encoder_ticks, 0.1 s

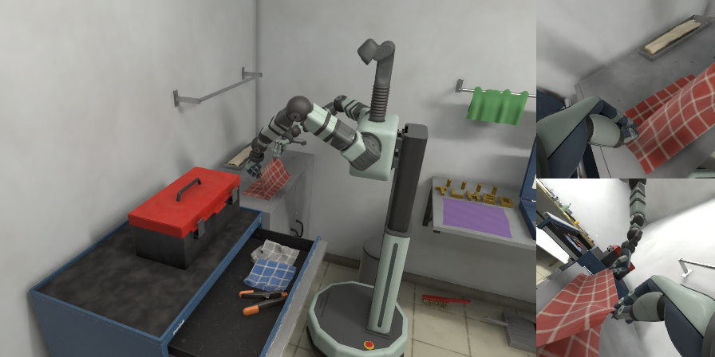R joints 101 53 48 94 -14 -36 -98, 521 -130 1016, 14 56 -82, 19 79 58, 0, tips 9 33 106, 17 40 105, 3 43 106, -11 38 102. L joints 131 18 22 99 6 -16 2, 533 98 1019, -32 -40 -86, -94 7 32, 0, tips 13 -34 105, 18 -42 106, 3 -39 106, -11 -38 102. Torso joints 798. Base. Camera -22 1515 1734, 30 -85 -44, -94 -35 2
3196,2654,2598,3112,1884,1633,935,0,9,33,106,17,40,105,3,43,106,-11,38,102,3538,2251,2302,3179,2119,1863,2074,0,13,-34,105,18,-42,106,3,-39,106,-11,-38,102,798,0,0,2048

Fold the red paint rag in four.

3168,2631,2607,3066,1866,1618,943,0,15,62,94,16,27,99,4,35,101,-11,38,102,3500,2235,2305,3116,2116,1823,2077,0,14,-49,99,17,-33,102,4,-34,103,-10,-39,102,798,0,0,2048
